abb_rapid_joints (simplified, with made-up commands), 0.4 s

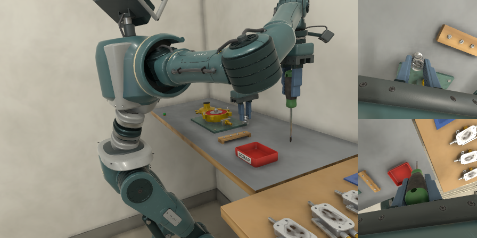R joints 109 90 -87 118 -79 111 -131, 319 -418 229, -2 -1 -100, -32 -95 2, 32. L joints 85 -2 -95 74 87 -84 -15, 444 -91 58, -1 -1 -100, -100 2 1, 25. Torso joints 402. Base. Camera -234 -866 380, 41 87 -29, 88 -45 -11
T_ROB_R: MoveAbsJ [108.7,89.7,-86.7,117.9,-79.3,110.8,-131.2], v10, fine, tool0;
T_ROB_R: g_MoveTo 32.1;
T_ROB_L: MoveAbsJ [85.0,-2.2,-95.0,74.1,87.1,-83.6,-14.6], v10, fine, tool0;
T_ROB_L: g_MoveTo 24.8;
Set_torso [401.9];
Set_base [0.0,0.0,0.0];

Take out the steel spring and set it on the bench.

T_ROB_R: g_MoveTo 0.0;
T_ROB_L: MoveAbsJ [82.1,-3.4,-96.5,71.8,84.7,-81.2,-15.2], v80, fine, tool0;
T_ROB_L: g_MoveTo 21.5;
